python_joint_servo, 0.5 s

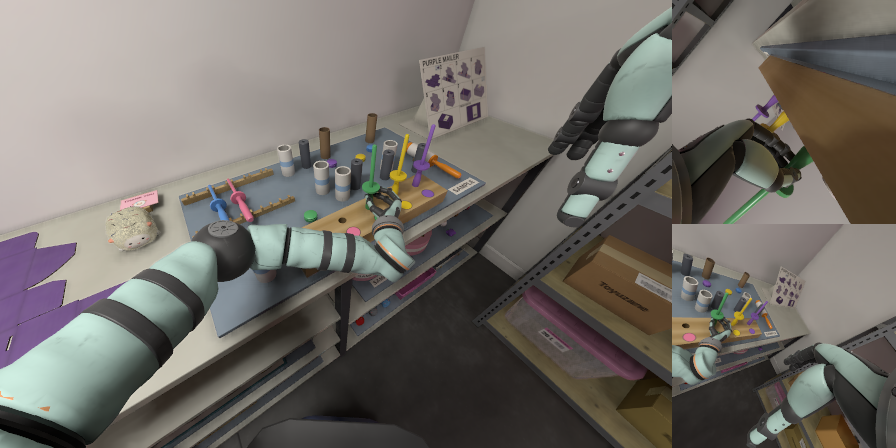R joints 155 74 -83 125 -118 139 -124, 331 -162 1206, -3 1 -100, 86 -51 -3, 81, tips 13 -10 103, 18 89 104, 3 90 105. L joints 88 12 -86 77 15 -100 51, 633 -67 927, 82 56 -5, -57 82 -8, 9, tips 13 -27 104, 18 -48 105, 4 -49 105. Torso joints 186. Base. Head 3 36. Camera 184 3 1303, 68 4 -73, 4 -100 -1
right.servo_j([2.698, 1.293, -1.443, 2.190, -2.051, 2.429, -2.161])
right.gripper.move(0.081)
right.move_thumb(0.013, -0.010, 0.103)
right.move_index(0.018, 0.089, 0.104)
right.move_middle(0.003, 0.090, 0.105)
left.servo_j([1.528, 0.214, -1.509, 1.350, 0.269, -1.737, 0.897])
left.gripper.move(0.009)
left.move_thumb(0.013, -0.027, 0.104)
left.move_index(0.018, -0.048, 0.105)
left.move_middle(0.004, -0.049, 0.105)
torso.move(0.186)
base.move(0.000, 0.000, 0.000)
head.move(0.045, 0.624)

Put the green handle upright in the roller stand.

right.servo_j([2.700, 1.293, -1.443, 2.191, -2.051, 2.431, -2.162])
left.servo_j([1.514, 0.190, -1.480, 1.383, 0.282, -1.801, 0.885])
left.gripper.move(0.018)
left.move_thumb(0.013, -0.022, 0.105)
left.move_index(0.018, -0.054, 0.106)
left.move_middle(0.004, -0.055, 0.105)
head.move(0.045, 0.622)
